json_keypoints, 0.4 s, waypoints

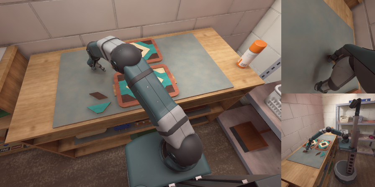R 691 301 37, 9 -33 -94, 59 78 -22, 46, tips 15 5 125, 15 88 125, 6 44 74. Base. Head -13 57. Camera 8 158 712, 53 -12 -84, -22 -98 0
{"arm": {"points": [680.2, 340.8, 150.1, 671.4, 275.9, 44.3, 710.0, 327.0, 30.1], "thumb": [14.8, 5.3, 124.6], "index": [15.2, 88.2, 125.4], "middle": [6.5, 43.6, 74.2]}, "base": [0.0, 0.0, 0.000], "head": [-0.220, 1.001]}

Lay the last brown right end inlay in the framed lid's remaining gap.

{"arm": {"points": [694.6, 370.4, 150.4, 683.8, 306.8, 44.0, 722.6, 358.0, 29.8], "thumb": [15.7, 5.0, 124.6], "index": [14.7, 88.5, 125.3], "middle": [6.5, 43.7, 73.8]}, "base": [0.1, 0.0, 0.000]}
